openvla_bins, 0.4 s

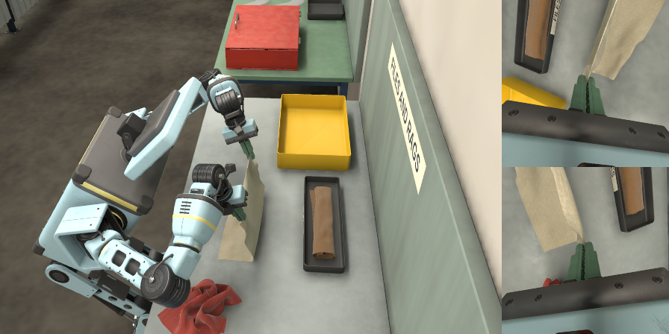R -30 148 1490, 40 59 70, 91 -19 -36, 2. L -1 -39 1709, 36 83 43, -93 27 25, 2. Base. Camera 1276, -3 -76 -65

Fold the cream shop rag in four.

113 98 103 154 114 136 0 112 96 104 105 118 147 1 128 128 128
